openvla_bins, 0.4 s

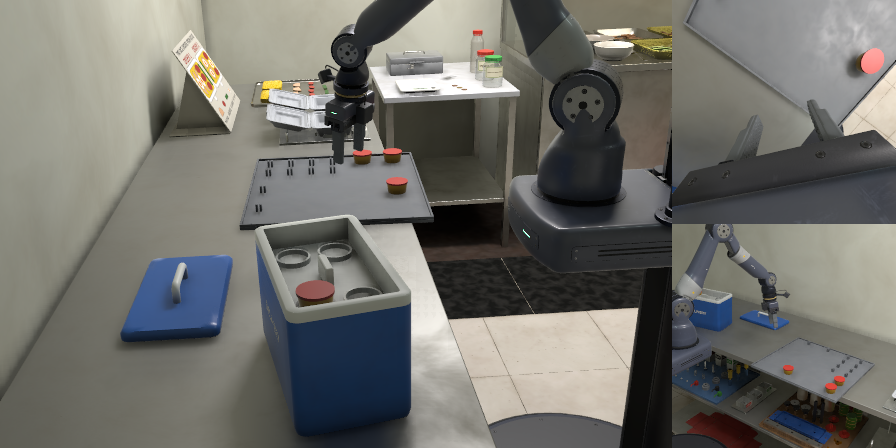R 26 -151 1517, -2 83 55, 58 -44 68, 61. Base. Camera 629, -4 -92 -39

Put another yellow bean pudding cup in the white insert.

135 110 202 132 148 143 142 128 128 128
